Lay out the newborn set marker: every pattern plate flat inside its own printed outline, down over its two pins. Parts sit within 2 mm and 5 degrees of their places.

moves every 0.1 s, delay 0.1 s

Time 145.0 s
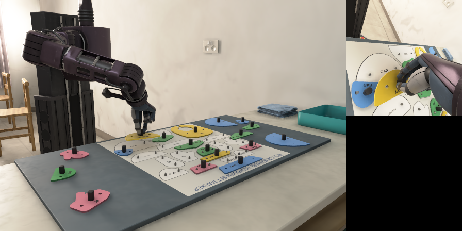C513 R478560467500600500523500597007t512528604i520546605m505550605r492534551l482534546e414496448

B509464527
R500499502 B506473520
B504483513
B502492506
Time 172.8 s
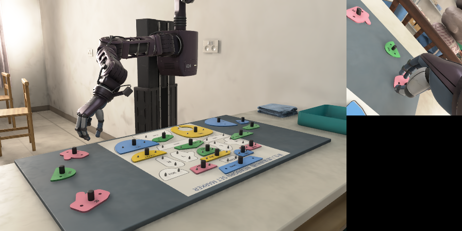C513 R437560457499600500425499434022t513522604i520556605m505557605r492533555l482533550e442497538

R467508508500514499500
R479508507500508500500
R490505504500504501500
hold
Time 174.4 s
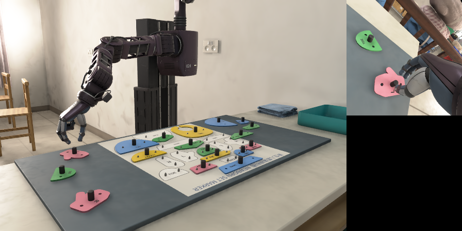C513 R426565459500600500416500446022t513522604i520556605m505557605r492533555l482533550e442497537

R501517500
R501513501i500496500m500495500
R501507502t500504500i500496500m500495500
R501503502t500504500i500496500m500495500
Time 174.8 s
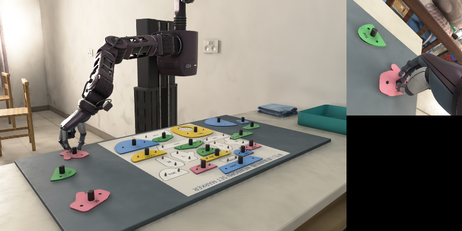C513 R426570459500600500416500446013t513526604i520552605m505552605r492533555l482533550e445497535

Rt500504500i500495500m500495500
Rt500499500i500495500m500500499
Ri500495500m500501499
Ri500495500
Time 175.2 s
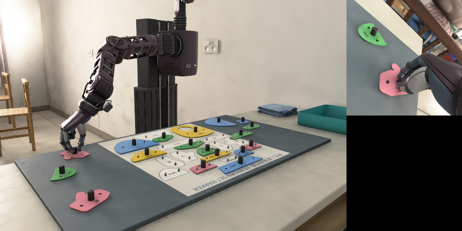C513 R426571459500600500416500446009t513526605i520546606m505550605r492533555l482533550e446497534

Rt500505499i499499500m500498500
Rt500507499i499499499m500497500r500501498l500500498
Rm500497499r500500498
Ri499498499m500496499r500500497l500500498
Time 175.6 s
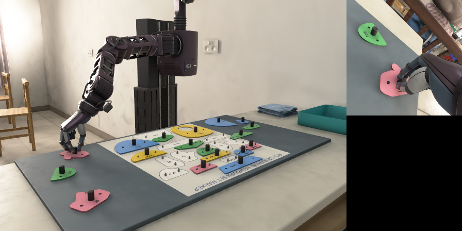C513 R426571459500600500416500446007t513528605i520546606m505550606r492534554l482533549e446497534

R501498501r500500498l500500498
R501494501
R502488502
R505481503500498499500m500496498r500501499l500501499
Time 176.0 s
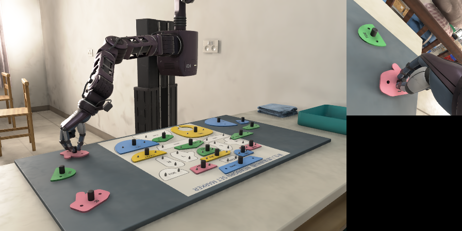C513 R426570459500600500416500446007t513528605i519546605m505550606r492534552l482533547e446497534

R509476503500495499500
R517478504500489500500
R525484505500483500500
R529490506500481500500
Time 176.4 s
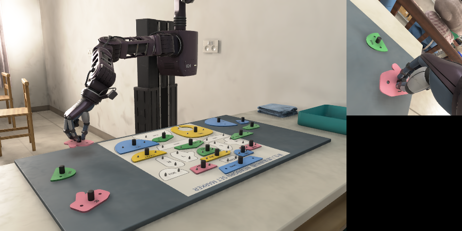C513 R433561460500600500425500434007t513528605i519545605m505549606r492534551l482534546e438497541

R529495506500480500500t500506498i500498499r500500499
R529498506499480500500
R529499506500481500500
R529499506500481500500
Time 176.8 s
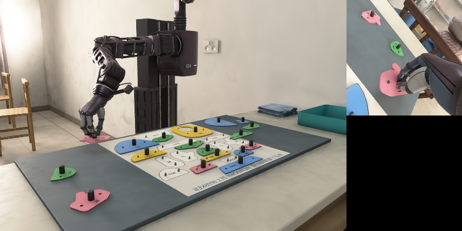C513 R443559462500600499444499417006t513528605i520545605m505549606r492534551l482534546e435497544

R530499506500480500500
R529499506500480500500
R529500506500481500500
R530500506500481499500
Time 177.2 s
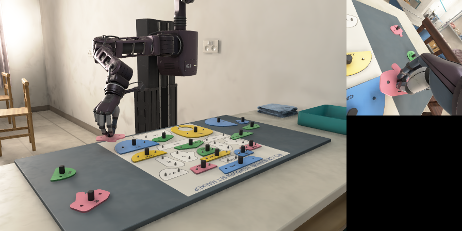C513 R456559464499600499472499404006t513528605i520545605m505549606r492534551l482534546e433496546

R529500505500481499500
R529499505500481500500
R530499506500480500500
R529499506500480500500
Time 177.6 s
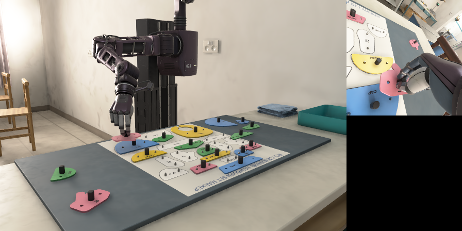C513 R467559466500600499497499400006t513528605i520545605m505549606r492534551l482534546e434496545

R528499506500481500500
R528499506500481500500
R529500506500480500500
R530500506500480500500
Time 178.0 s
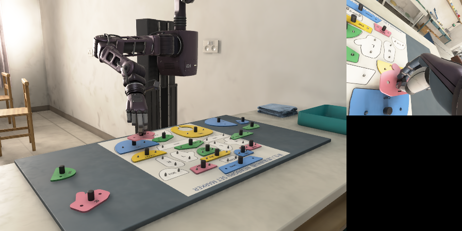C513 R480559469500600499529499404006t513528605i520545605m505549606r492534551l482534546e436495543

R529499505500481500500
R529499505500481500500
R529499506500481499500
R529499506500481499500
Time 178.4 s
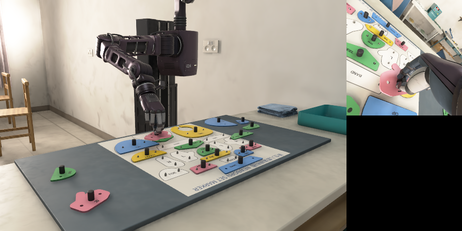C513 R492559470500600499554499416006t513528605i520545605m505549606r492534551l482534546e439495540

R529499506500481500500
R529500506500480500500
R529500506500480500500
R529499506500481500500
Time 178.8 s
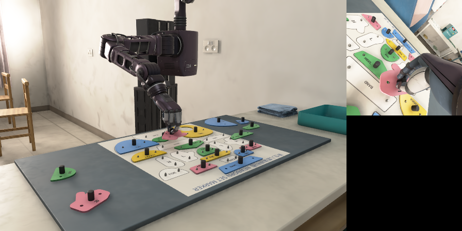C513 R503559472500600500573499432006t513528605i520545605m505549606r492534551l482534546e443495536

R529499506500481500500
R529499506500480500500
R529499506500480500500
R529499506500481500500
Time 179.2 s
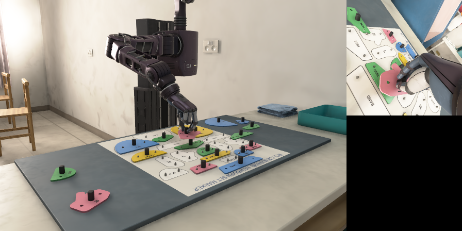C513 R516559475500600500591500458006t513528605i520545605m505549606r492534551l482534546e452495530

R528499507500481500500
R528499507499480500500
R528500506499480500500
R528500506500481500500e529499487
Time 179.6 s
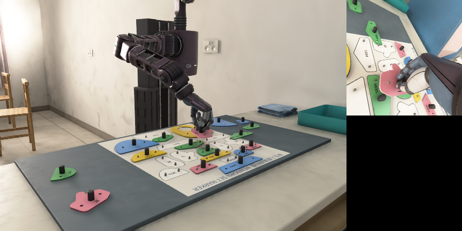C513 R528559477500600500599500486006t513528605i520545605m505549606r492534551l482534546e462496525

R528499506500482500500
R522498504499485500500
R515499504500490500500
R507499503500495500500
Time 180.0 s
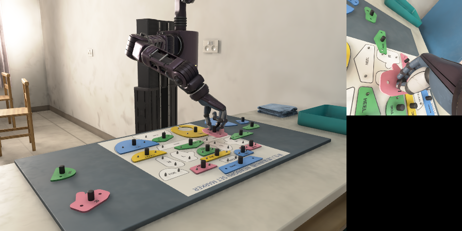C513 R537559478500600500600500507006t513528605i520545605m505549606r492534551l482534546e472496522

hold
hold
hold
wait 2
R498500500
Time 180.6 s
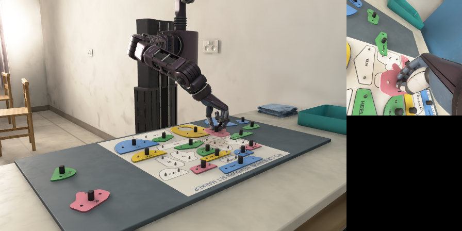C513 R538559479500600500600500509006t513528605i520545605m505549606r492534551l482534546e473496521

hold
R499499501
hold
hold
B499497500
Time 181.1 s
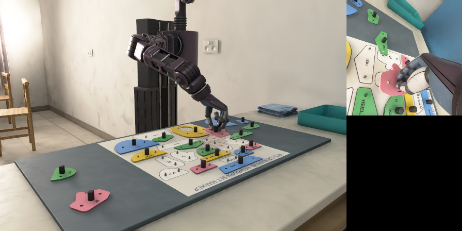C513 R537559478500600500600500508006t513528605i520545605m505549606r492534551l482534546e473496521

B497487500
B493474500
B490462500
B488454500
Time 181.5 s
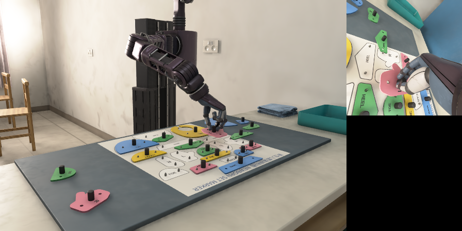C513 R532559474500600499600500508006t513528605i520545605m505549606r492534551l482534546e465496515

B487451499
B487453499
B489458500
B492468500
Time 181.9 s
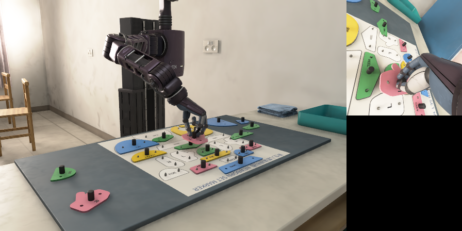C513 R514559460501600500600499508006t513528605i520545605m505549606r492534551l482534546e449496502

B495480500
hold
hold
hold
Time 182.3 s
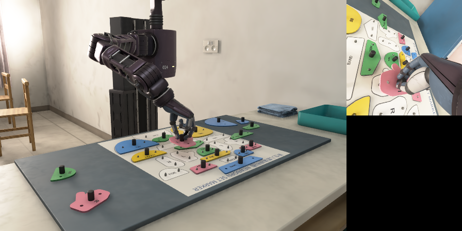C513 R509559455501600500600499508006t513528605i520545605m505549606r492534551l482534546e444496499

hold
hold
hold
Rt499505499i500499500
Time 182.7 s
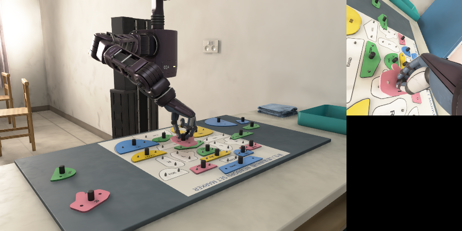C513 R509559456500600500600500508006t513528605i520545605m505549606r492534551l482534546e445496499

hold
hold
hold
R500513503497500497500
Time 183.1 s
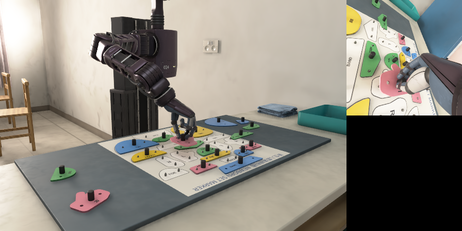C513 R509559456500600500600500508007t512528605i520545605m505549606r492534551l482534546e445496499

R500525504495500495500
R499523504496501496500
R500514502
R500509502499500500500
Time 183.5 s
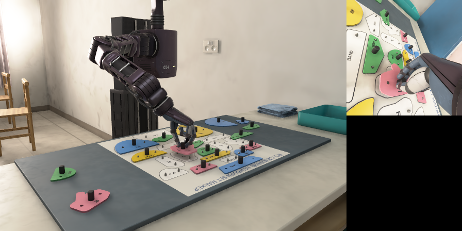C513 R509567456505600495600495508007t512528605i520545605m505549606r492534551l482534546e443499500

R501507501
R501506501
R500506501
R500504502
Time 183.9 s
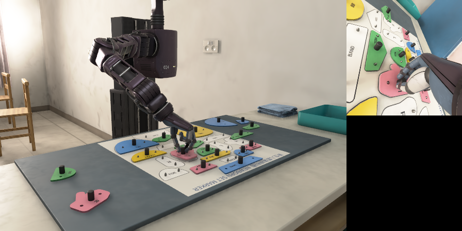C513 R509570456505600494600495508007t512528605i520545605m505549606r492534551l482534546e444500499

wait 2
R500500501t500504499m500497499
R500499501t500501500m500499500
Rt500499500i500501500m500501500
Rt500497500i500504500m500503500
Rt500495500i500506500m500505500
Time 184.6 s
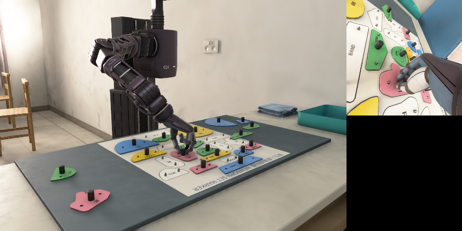C513 R509571456505600494600495508009t512527605i520546605m505551606r492534551l482534546e444500499

R500497501t500493499i500511500m500508499r500500502l500500501
R500487502t501496499i500508500m500504499r500499503l500499502
R500477503r500499504l500499502
R497475511501504500500r500500502l500499502
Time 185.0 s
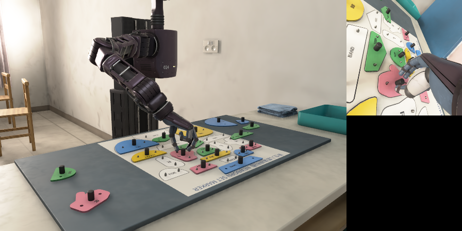C513 R509568457505600494600495508022t512521604i520556605m505557605r492534553l482533547e444500500

R493479521501509500500r500500502
R488485532502514501500l500500501
R485490538502517501500l501500501
R485494542502518501500
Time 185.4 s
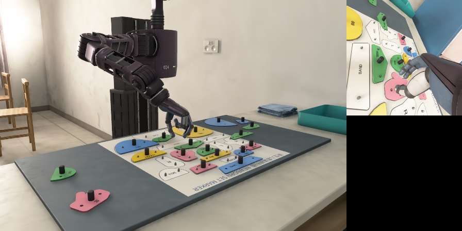C513 R506560466503600495600496493023t513521604i520557605m505557605r492533555l482533549e433496503

R486497542503518501500
R487499541503518501500
R486500541502518501500e474503520
R486503541502518501500e479504518
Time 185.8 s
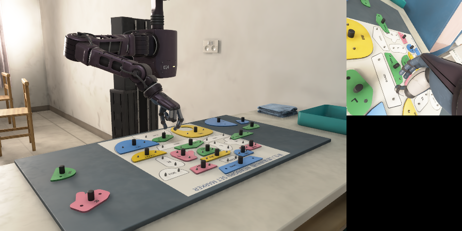C513 R498559485501600498594498465023t513521604i520557605m505557605r492533555l483533550e416496513

R487507539502518501500e483505515
R491509530502514500500
R494509519501509500500
R497506510501505501500
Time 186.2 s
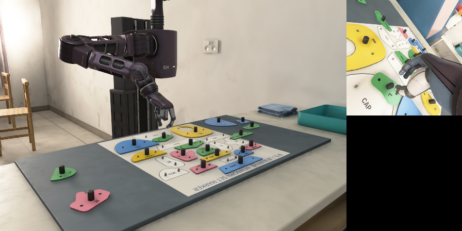C513 R494562497501600499585499448023t513521604i520557605m505557605r492533555l483533550e411497518

hold
hold
hold
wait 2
R502501500
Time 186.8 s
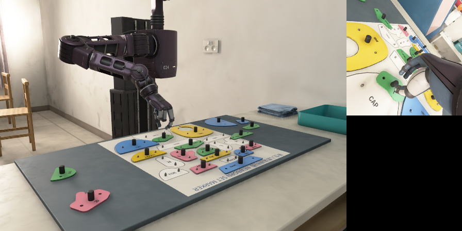C513 R493563499500600500584500445023t513521604i520557605m505557605r492533555l483533550e411497518

hold
hold
R501500501
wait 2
R501508501
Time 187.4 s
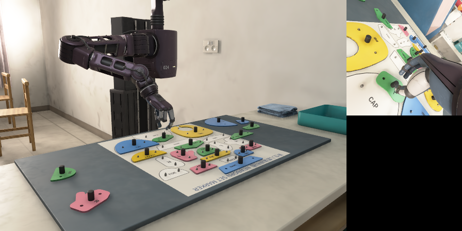C513 R494564499500600500584500445023t513521604i520557605m505557605r492533555l483533550e411497517

R501516501t500504500i500495500m500496500
R501518500
R501514500i500495500m500496500
R500509501t500503500i500495500m500496500
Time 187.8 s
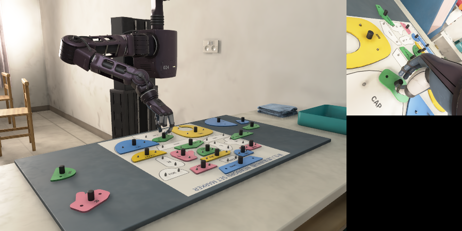C513 R494569498500600500584500445016t513524604i520552605m505554605r492533555l483533550e414497515

R500504501i500495500m500496500
Rt500503500i500495500m500495500
R501500500t500503501i500494500m500495500
Rt500499501i500494500m500501500
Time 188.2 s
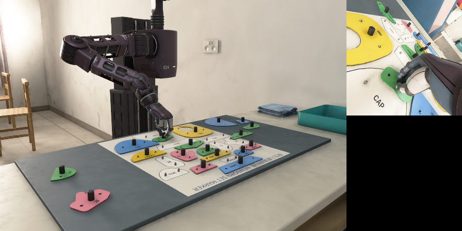C513 R494571499500600500584500445009t513527604i520547606m505549605r492533555l483533550e414497515

Rt500503499i499498499m500499499
Rt500505498i499500499m500498499r500500498l500500498
Rt500507498i499497498m500495499
Rr500500497l500500498
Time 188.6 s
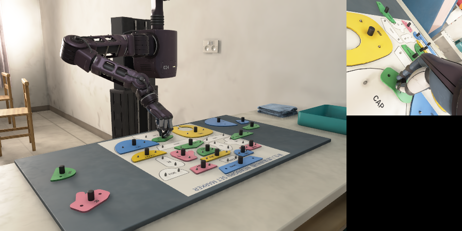C513 R494571499500600500584500445007t513526605i520543606m505549605r492533555l483533549e414497515

Ri500499499
Ri500501500l500501499
R501495501i500501500r499501499l500501499
R501488501
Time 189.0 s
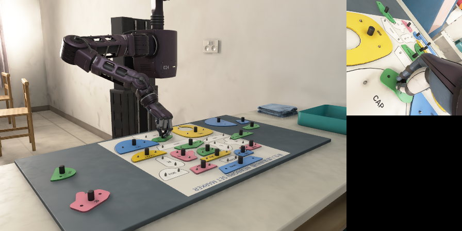C513 R494571498500600500584500445006t512526605i520541605m505548605r492533552l482533547e414497515

R504481500499497500500
R509477498499494500500
R517479495500489500500
R524485492500483500500
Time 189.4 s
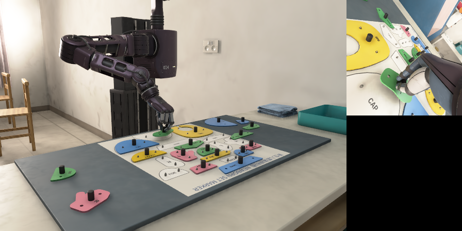C513 R496563498500600499587500450006t512526605i520541605m505548606r491534552l482534546e414496515

R528491491500480500500
R528495490500480500500
R528497491500481500500
R528499491500481500500
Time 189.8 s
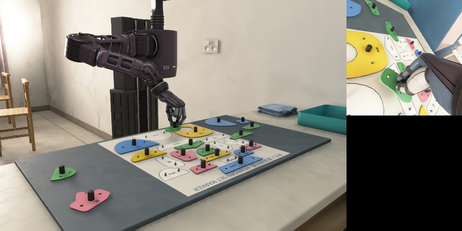C513 R506560494500600500596500472006t512526605i520541605m505548606r491534552l482534546e421496510

R527500491500481500500t502508498m500495498r500501499
R527500491500480500500i500501500l500500499
R527499491499480500500
R527499491499480500500m499496498r500500499
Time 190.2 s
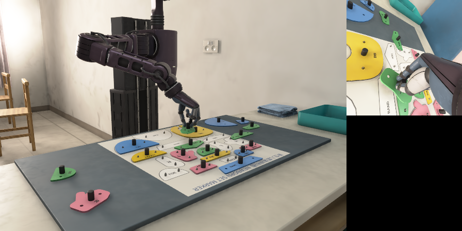C513 R519560489500600500600500504006t513526605i519542605m506547605r491535551l482534546e436495502

R527500491500481500500
R527500491500481500500
R527501492499480500500
R527502492499480500500
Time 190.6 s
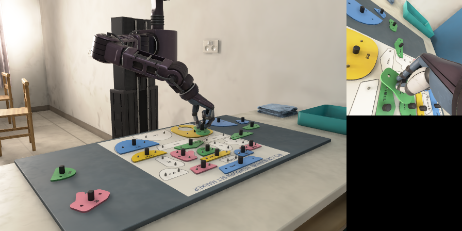C513 R530560485499600500595501531006t513526605i519542605m505547605r491535550l482534546e452497498

R527506492500481500500e544506497
R526510492500482500500
R520515494499486499500
R511519497499491499500
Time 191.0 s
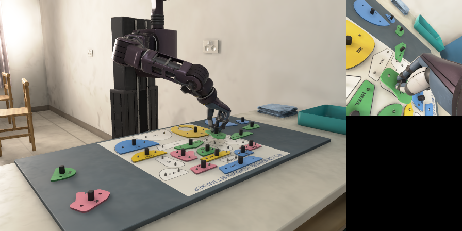C513 R540562482499600500585500553006t513526605i519542605m505547605r491535550l482534545e466499497

R504512498
R500504500t500507499
hold
hold
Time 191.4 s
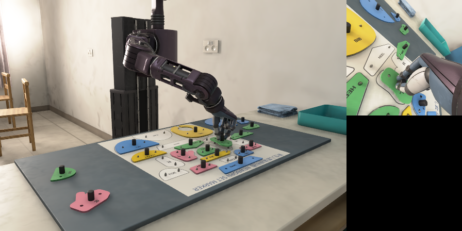C513 R543568480500600500580500560006t513526605i519542605m505547605r491535550l482534545e473504498

R500499501
hold
R500498501
hold
hold
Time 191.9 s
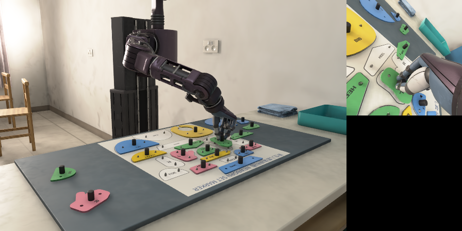C513 R543568480500600499580500560006t513526605i519542605m505547605r491535550l482534545e472503498

R499499501500499501500
hold
R500499501500500500500
R500500502500499500500
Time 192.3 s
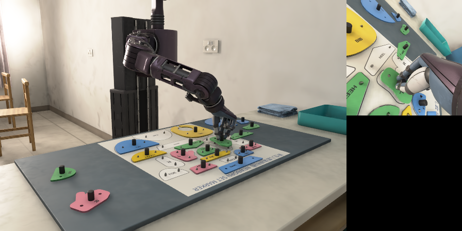C513 R543567480499600500580501560006t513526605i519542605m505547605r491535550l482534545e473503498

R499501502500497501500
R499503502500496501500
R499506501
R500507501
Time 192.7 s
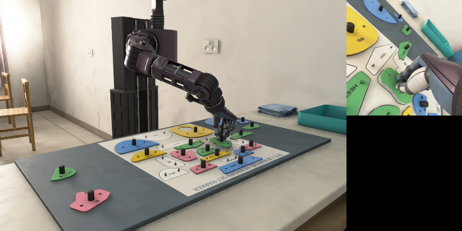C513 R542569481499600500577501563006t513526605i519542605m505547605r491535550l482534545e474504498

R500506502
R500505502
hold
hold
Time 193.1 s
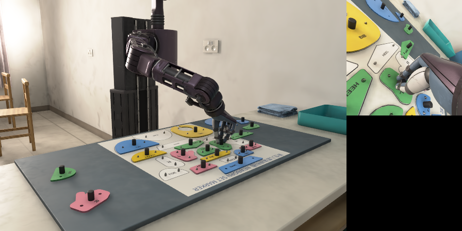C513 R542571481499600500577501563006t513526605i519542605m505547605r491535550l482534545e475506498

hold
R500499500t500506498m500498499
Rt500502499m500499499
R500499501t500499500i500501500m500501500
Rt500497500i500504501m500503500
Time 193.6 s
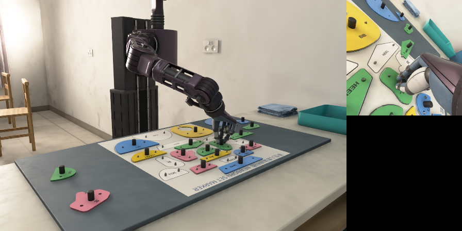C513 R542571480499600500577501563007t512525605i519542605m505548605r491535550l482534545e475506498

Rt500495500i500506501m500505500
R500497501t500492500i500518500m500509500r500500502l500500501
R500487501t500497499i500518499m500506500r500500503
R501478503t500501499i500510498l500500501
